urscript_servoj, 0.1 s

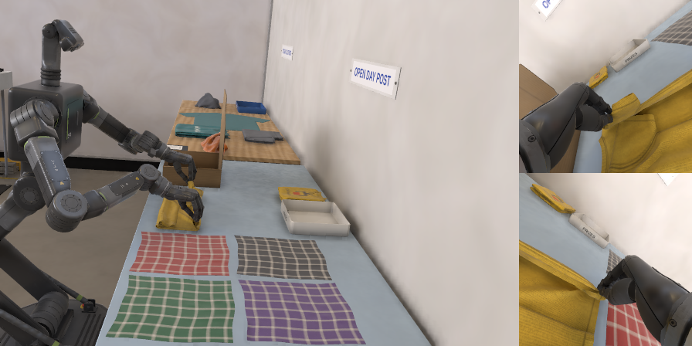R joints 36 39 -52 113 -1 -65 61, 541 -167 48, 41 0 -91, 91 1 41, 0, tips 13 41 124, 21 46 124, 2 50 126, -13 47 121, -27 49 109. L joints 47 35 -63 121 1 -84 69, 503 105 92, 38 0 -93, -93 -1 -38, 0, tips 15 -40 125, 22 -52 126, 4 -48 126, -13 -47 121, -27 -49 109. Torso joints 278. Base. Camera 564 -1727 674, 11 95 -28, 99 -9 10
servoj([0.6306, 0.6888, -0.9009, 1.9638, -0.0140, -1.1348, 1.0682]) # right
rq_move(255) # right
set_thumb([0.013, 0.041, 0.124]) # right
set_index([0.021, 0.046, 0.124]) # right
set_middle([0.002, 0.050, 0.126]) # right
set_ring([-0.013, 0.047, 0.121]) # right
set_little([-0.027, 0.049, 0.109]) # right
servoj([0.8274, 0.6071, -1.0973, 2.1102, 0.0230, -1.4619, 1.1970]) # left
rq_move(255) # left
set_thumb([0.015, -0.040, 0.125]) # left
set_index([0.022, -0.052, 0.126]) # left
set_middle([0.004, -0.048, 0.126]) # left
set_ring([-0.013, -0.047, 0.121]) # left
set_little([-0.027, -0.049, 0.109]) # left
set_torso([0.278])
set_base([0.000, 0.000, 0.0000])

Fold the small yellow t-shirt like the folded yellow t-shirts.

servoj([0.5730, 0.6952, -0.9006, 1.9808, -0.1270, -1.0942, 1.1201]) # right
set_thumb([0.021, 0.080, 0.101]) # right
set_index([0.018, 0.025, 0.113]) # right
set_middle([0.005, 0.037, 0.119]) # right
set_ring([-0.013, 0.048, 0.121]) # right
set_little([-0.028, 0.049, 0.109]) # right
servoj([0.7561, 0.6252, -1.1402, 2.1504, -0.1150, -1.4471, 1.2461]) # left
set_thumb([0.021, -0.081, 0.101]) # left
set_index([0.018, -0.026, 0.113]) # left
set_middle([0.005, -0.037, 0.119]) # left
set_base([0.000, 0.000, -0.0001])
